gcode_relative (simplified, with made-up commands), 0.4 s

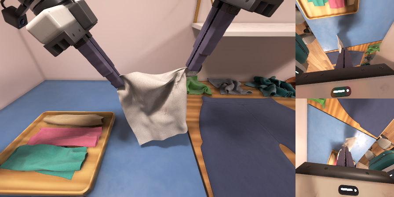R 450 -57 304, 15 24 -96, -90 -37 -24, 3. L 420 125 262, 20 -43 -88, 97 17 14, 2. Base. Head 8 36. Camera 157 12 407, 80 11 -59, 14 -99 0

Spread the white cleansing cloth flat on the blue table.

T1 G91 G1 X-7.6 Y-9.0 Z-7.8 A2.0 B3.8 C-12.4 S3.5
T2 G91 G1 X-1.2 Y8.0 Z18.8 A7.8 B-0.3 C-1.5 S3.0
